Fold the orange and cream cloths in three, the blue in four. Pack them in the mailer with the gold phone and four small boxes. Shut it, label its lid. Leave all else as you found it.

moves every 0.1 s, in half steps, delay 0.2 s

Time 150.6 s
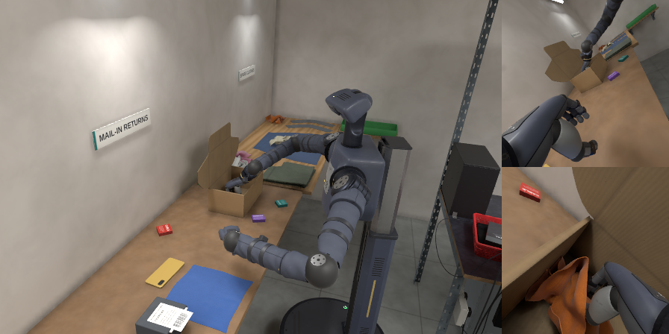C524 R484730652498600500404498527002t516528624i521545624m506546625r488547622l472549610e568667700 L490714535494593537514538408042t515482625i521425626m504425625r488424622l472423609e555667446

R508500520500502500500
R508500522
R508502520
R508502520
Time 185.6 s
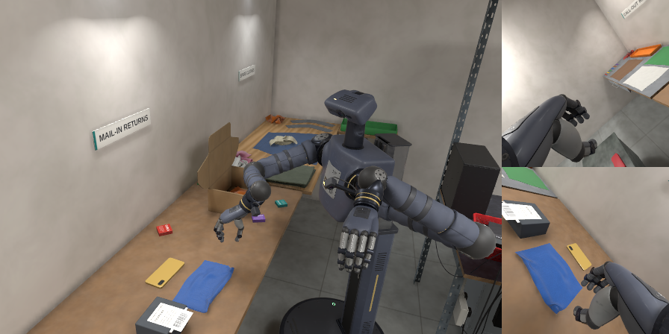C524 R487699526498600500400498499039t515520624i521574626m504574626r487575622l472576609e509668605 L564636417488592463539538584039t514480624i521426625m504426625r487426622l472424610e650637443

L589478470492464502500e545486539
L587478470494464502500e547474545
L587478470494462502500
L589476470492462502500
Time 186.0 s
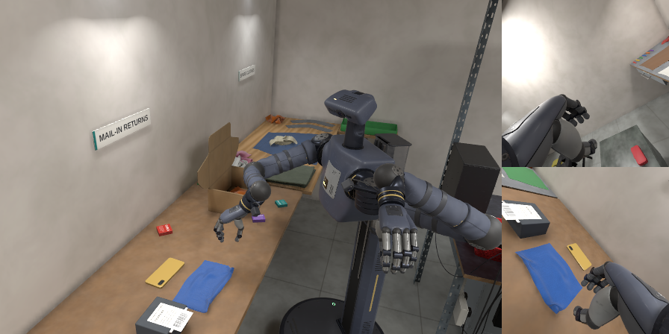C524 R487699526498600500400498499039t515520624i521574626m504574626r487575622l472576609e509668605 L586631409499590456511544589039t514480624i521426625m504426625r487426622l472424610e662633453

L587476468492464502500
L587478468494464502500
L581480470494466502500
L552486483496478500500
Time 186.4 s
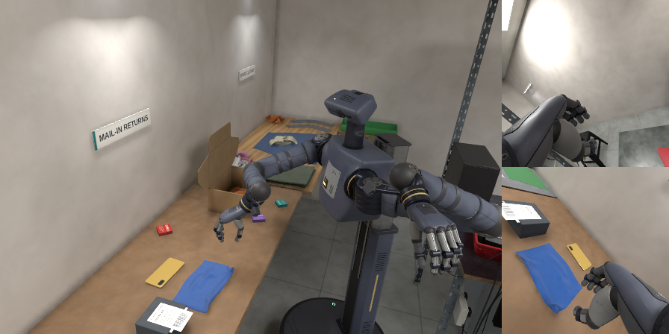C524 R487699526498600500400498499039t515520624i521574626m504574626r487575622l472576609e509668605 L606625402509588453486548587039t514480624i521426625m504426625r487426622l472424610e669631461

hold
L500500500
hold
R500498504 L492502502500502500500
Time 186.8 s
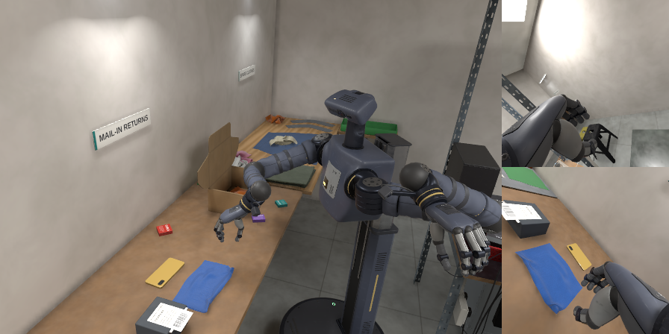C524 R487699526498600500400498499039t515520624i521574626m504574626r487575622l472576609e509668605 L613624400514587453477549584039t514480624i521426625m504426625r487426622l472424610e670630463

R496488516500498504500e490484518 L460510515504514500500
R489476530500498508500e483466534 L423520528508528498500
R485470536500496510500e481456542 L403524534510536498500
R485470538498496510500e483456544 L399524534510538498500e476482476
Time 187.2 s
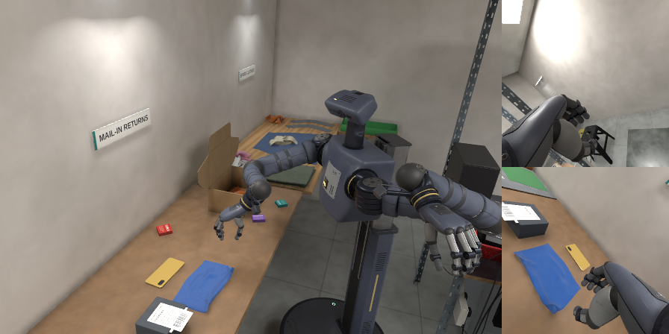C524 R486696529495600500400495498039t515520624i521574626m504574626r487575622l472576609e507665609 L604626403509588454486547587039t514480624i521426625m504426625r487426622l472424610e668631460

R487472538498498512500e489468542 L403524534510536500500e474482477
R489470538500498512500e493478540 L405524534510536500500e463494467
R487470536500496510500 L403526532510536500500
R487472534500496510500 L401528532510536498500
